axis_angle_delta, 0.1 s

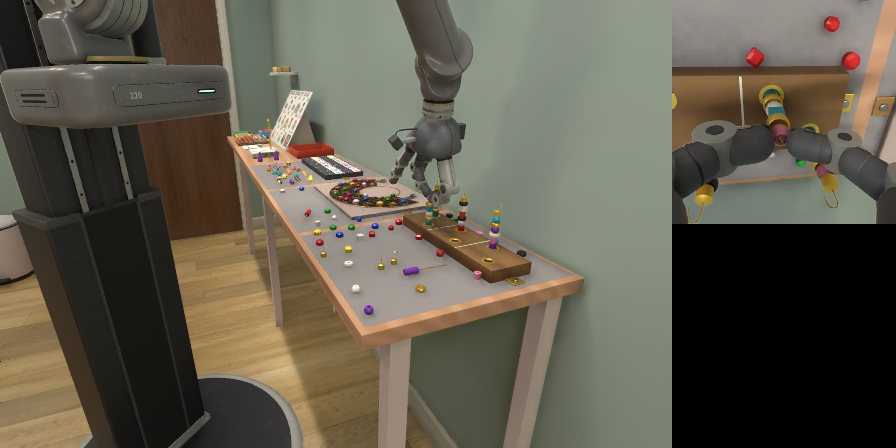R 455 408 887, -7 15 -99, -76 63 15, 7, tips 0 -19 158, 30 111 168, 0 12 160, -30 111 168. Base. Camera 693 -368 1138, -49 79 -36, 86 51 -3

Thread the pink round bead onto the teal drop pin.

position: 0.0 0.0 -0.2; gripper: 0.0; thumb: 0.0 0.2 -0.1; index: 0.0 0.0 0.0; middle: 0.0 -0.2 -0.1; ring: 0.0 0.0 -0.1
base: 0.0 0.0 0.0
